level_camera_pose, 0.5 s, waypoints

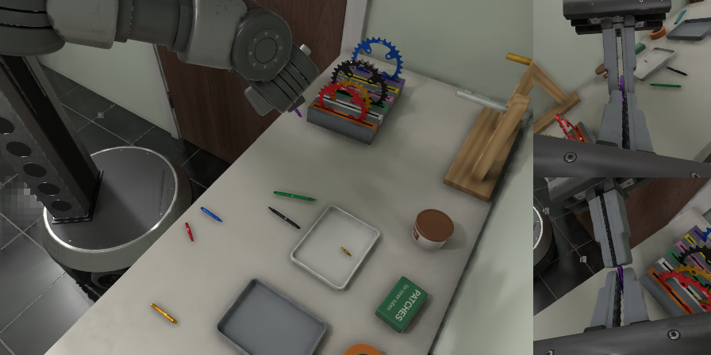R 12 458 578, 1 68 73, 82 -42 38, 5. L 0 460 606, 49 18 -85, -71 66 -26, 3. Camera 594, -2 78 63, 100 3 0
R503615394501568573582458538005 L500615402549518415429566474003

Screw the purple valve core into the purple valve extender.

R503615394501569573582458538000 L500615401549517415485598511000
